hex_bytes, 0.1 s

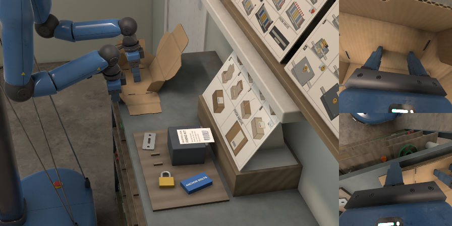R -169 1079 1582, 5 97 25, -20 -23 95, 0. L -106 1108 1804, 13 99 3, -20 0 98, 66. Base. Camera 1124, 2 59 81, 100 -3 0

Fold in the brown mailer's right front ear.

78386C8407BF7D6804FFF8008008008008008004BE800800800
